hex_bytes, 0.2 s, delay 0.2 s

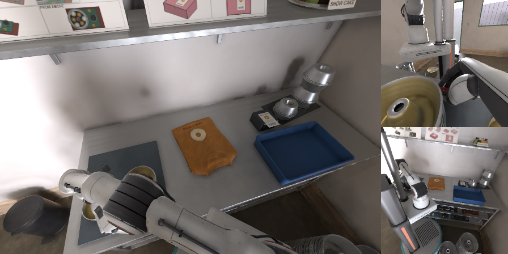R -210 749 138, 63 77 11, 37 -18 -91, 7, tips 21 53 176, 33 81 178, 9 81 179, -15 61 79, -31 60 72. Base. Head 26 50. Camera 1645, 0 77 64, 100 0 0

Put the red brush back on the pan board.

805802801800800800E728027E180380582180180181F801800800800800800800800800800800800
